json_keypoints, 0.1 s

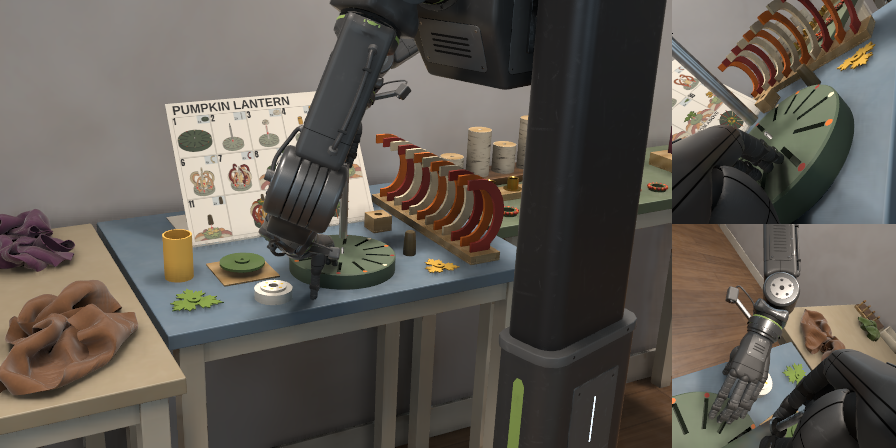R 407 -6 1008, -1 0 -100, -16 99 0, 5, tips 13 27 104, 13 51 105, 5 37 55, -8 35 49, -18 34 44. L 348 93 827, 13 -23 -96, -48 84 -26, 81, tips 13 10 103, 18 -89 104, 3 -91 105, -11 -90 102, -24 -88 86. Base. Camera -771 1033 1472, 71 -61 -35, -65 -76 1
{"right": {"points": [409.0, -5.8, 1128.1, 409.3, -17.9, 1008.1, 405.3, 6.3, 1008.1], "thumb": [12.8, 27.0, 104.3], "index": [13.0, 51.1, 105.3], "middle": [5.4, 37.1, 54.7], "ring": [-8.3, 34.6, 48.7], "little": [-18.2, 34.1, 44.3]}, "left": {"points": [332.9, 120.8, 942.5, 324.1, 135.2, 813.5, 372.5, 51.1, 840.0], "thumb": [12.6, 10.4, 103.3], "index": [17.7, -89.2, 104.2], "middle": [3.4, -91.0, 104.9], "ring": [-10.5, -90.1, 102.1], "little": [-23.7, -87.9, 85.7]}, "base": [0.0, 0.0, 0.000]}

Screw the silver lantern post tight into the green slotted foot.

{"right": {"points": [406.5, -3.4, 1124.8, 406.6, -12.6, 1004.7, 403.2, 7.1, 1004.8], "thumb": [13.6, 34.9, 102.2], "index": [14.0, 44.3, 103.1], "ring": [-8.3, 34.7, 48.4], "little": [-17.9, 34.1, 44.3]}, "left": {"points": [333.0, 120.4, 942.1, 324.0, 135.1, 813.2, 372.5, 51.0, 839.4], "index": [17.7, -89.0, 104.2], "middle": [3.4, -88.4, 105.9]}}
